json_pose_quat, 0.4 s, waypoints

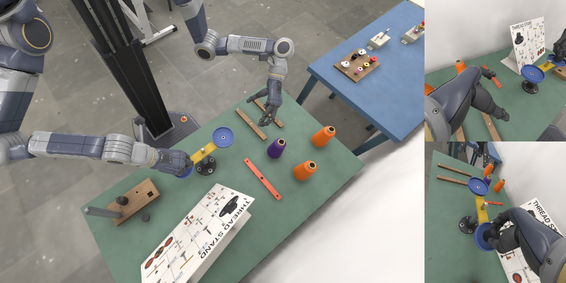R 449 -78 206, 0 7 -100, 61 79 6, 23, tips 15 28 124, 24 65 125, 7 68 125, -9 40 63, -21 39 56. L 455 274 202, -16 -59 -79, -96 26 0, 96, tips 15 11 124, 24 -103 125, 6 -104 125, -10 -40 66, -22 -39 60. Base. Camera 699 -112 900, -33 23 -92, 61 79 -1
{"right": {"position": [0.449, -0.078, 0.206], "rotation": [0.014, -0.324, -0.945, -0.034], "gripper": 0.023, "thumb": [0.015, 0.028, 0.124], "index": [0.024, 0.065, 0.125], "middle": [0.007, 0.068, 0.125], "ring": [-0.009, 0.040, 0.063], "little": [-0.021, 0.039, 0.056]}, "left": {"position": [0.455, 0.274, 0.202], "rotation": [0.255, 0.574, -0.753, 0.196], "gripper": 0.096, "thumb": [0.015, 0.011, 0.124], "index": [0.024, -0.103, 0.125], "middle": [0.006, -0.104, 0.125], "ring": [-0.010, -0.040, 0.066], "little": [-0.022, -0.039, 0.060]}, "base": [0.000, 0.000, 0.000]}

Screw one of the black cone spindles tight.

{"right": {"position": [0.451, -0.078, 0.206], "rotation": [0.025, -0.647, -0.761, -0.029], "gripper": 0.008, "thumb": [0.016, 0.039, 0.121], "index": [0.023, 0.058, 0.124], "middle": [0.006, 0.060, 0.123], "ring": [-0.010, 0.040, 0.058], "little": [-0.021, 0.040, 0.053]}, "left": {"position": [0.454, 0.273, 0.203], "thumb": [0.015, 0.010, 0.124], "index": [0.024, -0.105, 0.125], "middle": [0.006, -0.105, 0.125], "little": [-0.021, -0.039, 0.060]}}
